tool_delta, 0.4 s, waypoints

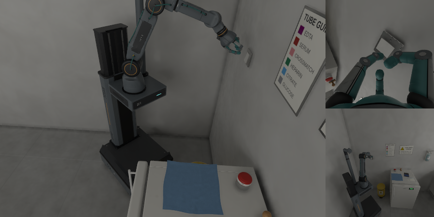R 451 491 1169, 71 70 -5, 70 -71 -8, 11, tips 0 3 146, 16 9 108, -16 9 108. Camera 1713, 1 62 79, 100 -2 0

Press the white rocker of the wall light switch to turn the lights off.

R498450436500500500499t500497501i501500500m499500500
